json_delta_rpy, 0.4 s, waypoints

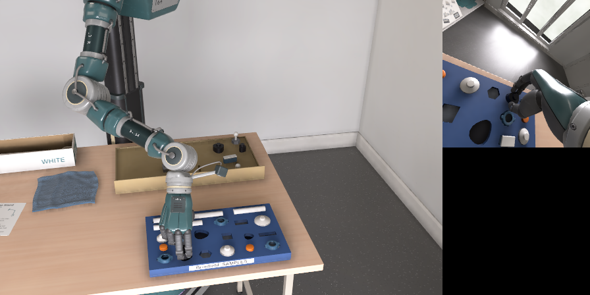R 495 -461 789, 1 1 -100, 49 -87 0, 23, tips 15 28 124, 24 64 125, 6 67 125, -10 43 56, -22 42 51. Base. Camera 1059 -1209 1600, -46 74 -49, 85 52 0

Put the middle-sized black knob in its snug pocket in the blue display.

{"arm": {"position": {"x": 0.6, "y": -2.1, "z": -2.3}, "rotation": {"roll": 0.0, "pitch": 0.1, "yaw": -0.7}, "grip": 0.09, "thumb": {"thumb_x": 2.0, "thumb_y": 10.0, "thumb_z": -2.0}, "index": {"index_x": -0.7, "index_y": -4.6, "index_z": -1.1}, "middle": {"middle_x": -0.1, "middle_y": -5.6, "middle_z": -2.0}, "ring": {"ring_x": 0.2, "ring_y": -0.5, "ring_z": 0.1}, "little": {"little_x": 0.4, "little_y": -0.1, "little_z": 0.0}}, "base": {"forward": -0.1, "left": 0.1, "turn_left": 0.0}}
